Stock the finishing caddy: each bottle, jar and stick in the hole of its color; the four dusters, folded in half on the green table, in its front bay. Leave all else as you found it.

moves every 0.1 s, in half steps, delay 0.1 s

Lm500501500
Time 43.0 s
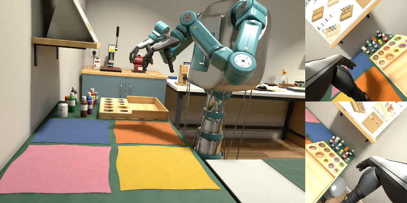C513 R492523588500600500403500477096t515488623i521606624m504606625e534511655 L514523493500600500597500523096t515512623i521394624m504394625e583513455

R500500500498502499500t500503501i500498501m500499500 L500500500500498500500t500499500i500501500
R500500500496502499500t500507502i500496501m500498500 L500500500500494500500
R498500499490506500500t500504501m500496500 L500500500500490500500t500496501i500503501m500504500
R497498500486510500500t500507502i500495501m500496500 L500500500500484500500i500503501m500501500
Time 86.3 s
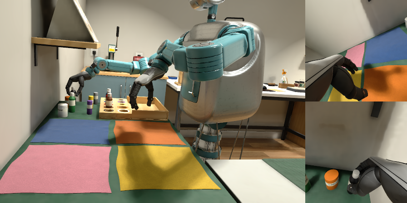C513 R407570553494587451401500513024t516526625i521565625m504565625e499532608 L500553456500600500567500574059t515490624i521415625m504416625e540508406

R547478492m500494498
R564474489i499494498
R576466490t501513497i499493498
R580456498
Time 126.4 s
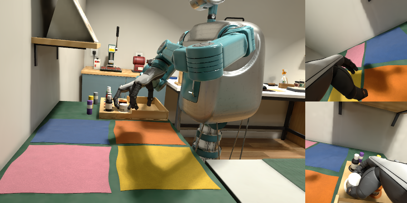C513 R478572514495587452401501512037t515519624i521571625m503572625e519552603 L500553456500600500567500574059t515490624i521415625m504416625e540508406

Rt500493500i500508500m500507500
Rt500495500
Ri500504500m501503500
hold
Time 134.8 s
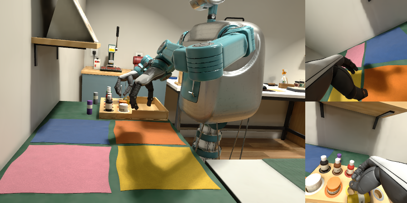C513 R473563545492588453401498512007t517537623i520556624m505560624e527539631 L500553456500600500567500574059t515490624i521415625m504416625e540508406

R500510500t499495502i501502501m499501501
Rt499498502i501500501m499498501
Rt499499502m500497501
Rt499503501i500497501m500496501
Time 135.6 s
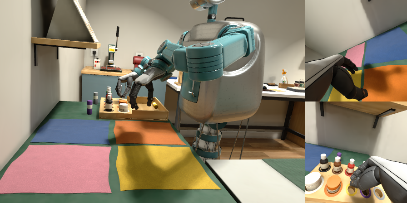C513 R473565545492588453401498512000t515540625i521553626m504553625e528540631 L500553456500600500567500574059t515490624i521415625m504416625e540508406

R502494501500496500500t500499499i500501499m500502499
R504488505501492498500i500502500m500501500
R509480509501486498500t500492500i500508500m500507500
R512474511501480498500t500495501i500505501m500504501
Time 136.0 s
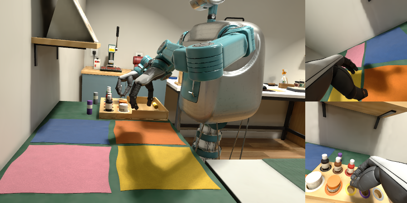C513 R473563546495588453400498508000t515540624i521554625m504555625e528538632 L500553456500600500567500574059t515490624i521415625m504416625e540508406

R514474515501472498500t500491500i500509500m500508500
R517478517501468498500t500497500i500503500m500503500
R521488519503466500500t500493500i500507500m500507500
R522496521504466501500t500497500i500502500m500502500
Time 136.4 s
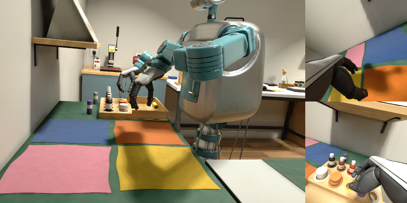C513 R477558549505589454401499487015t515532624i521562625m504562625e527528640 L500553456500600500567500574059t515490624i521415625m504416625e540508406

R523500519502466501500t500493500i500507500m500507500
R523500519502466501500t500497500i500502500m500502500
R522500521503466502500t500493500i500507500m500507500
R522500521503464502500t500497500i500502500m500502500
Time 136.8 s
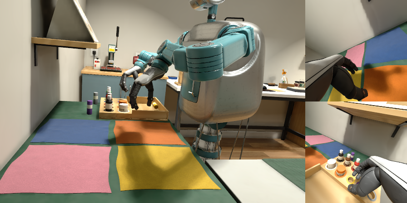C513 R482558553515590459407499463027t515526624i521568625m504568625e529516648 L500553456500600500567500574059t515490624i521415625m504416625e540508406

R523502519502464501500t500493500i500507500m500507500
R522502518504466501500t500497500i500502500m500502500
R523502519504466501500t500493500i500507500m500507500
R523500519503464502500t501498500i500502500m500502500
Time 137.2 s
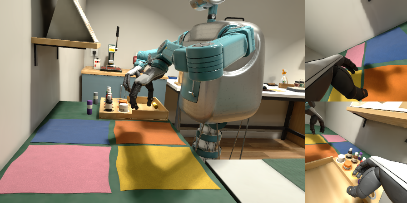C513 R488558558524591466420499440038t515520624i521573625m504574625e530506652 L500553456500600500567500574059t515490624i521415625m504416625e540508406

R523500519503464502500t501493500i500507500m500507500
R524500517502466501500t500498500i500502500m500502500
R523502519502466501500t500493500i500507500m500507500
R524502517503464502500t500498500i500502500m500502500
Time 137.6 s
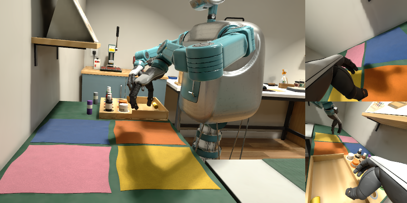C513 R493558562530592474437499422049t515515624i522579625m504579625e531501653 L500553456500600500567500574059t515490624i521415625m504416625e540508406

R524502515503464502500t500493500i500507500m500506500
R524504512503466502500t500489500i500510500m500510500
R523508506502468501500t500485500i500515500m500515500
R522512501500468503500
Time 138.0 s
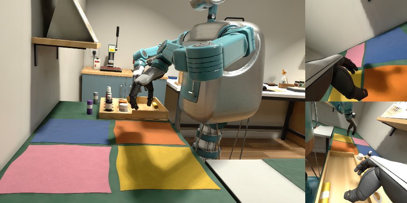C513 R498559565533593485459500409069t515505625i522589626m504589625e530501653 L500553456500600500567500574059t515490624i521415625m504416625e540508406

R522514501500468503500
R523514499500468503500
R523514499500468503500
R523514499500468503500
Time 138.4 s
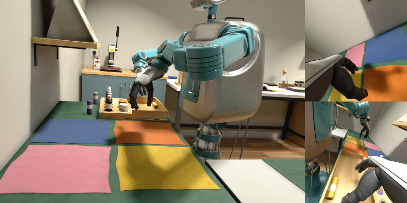C513 R503562565534594493482499402086t515497624i522597626m504597625e529506651 L500553456500600500567500574059t515490624i521415625m504416625e540508406

R523512499500468503500
R523512499500468503500
R522514501500470503500
R522514501500470503500
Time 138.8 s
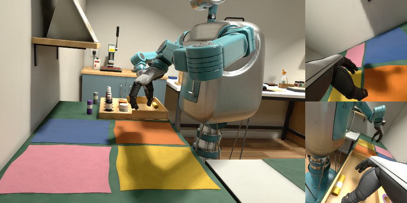C513 R508565566533594501506499400086t515496624i522597626m504597625e527512649 L500553456500600500567500574059t515490624i521415625m504416625e540508406

R521512498502472501500
R520510499502474501500
R516508499500478503500
R513506499499484502500
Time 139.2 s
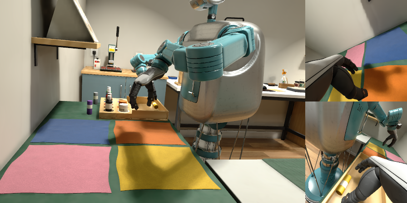C513 R512567566530595508526500403086t515496624i522597626m504597625e525517646 L500553456500600500567500574059t515490624i521415625m504416625e540508406

R510504500500490500500
R504502501500494500500
R502502501500496500500
hold
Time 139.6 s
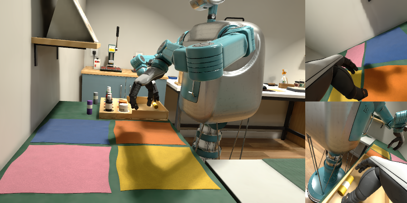C513 R513568566529595510532500405086t515496624i522597626m504597625e524519644 L500553456500600500567500574059t515490624i521415625m504416625e540508406

R500500500
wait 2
Rt500499500i498502500m500492499
Rt500496500i497504500m500468490
Rt500493499i495506499m501455472
Rt500493499i495505498m502459459
